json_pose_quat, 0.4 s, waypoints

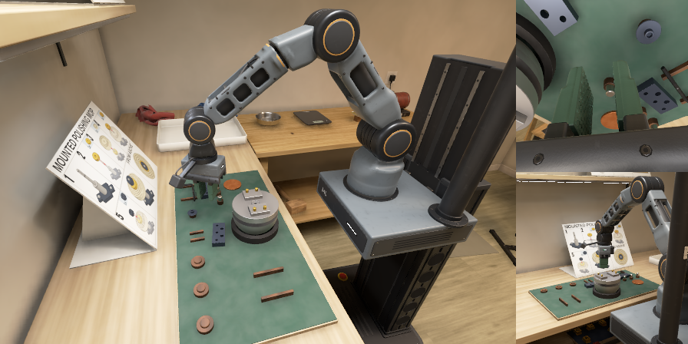R 544 -12 105, -2 0 -100, 89 -46 -2, 22. Base. Camera 552 580 526, -20 -83 -52, -97 22 2
{"arm": {"position": [0.544, -0.012, 0.105], "rotation": [0.006, -0.853, -0.522, 0.007], "gripper": 0.022}, "base": [0.000, 0.000, 0.000]}

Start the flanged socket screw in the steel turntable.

{"arm": {"position": [0.586, -0.032, 0.067], "rotation": [0.003, -0.735, -0.678, 0.003]}}
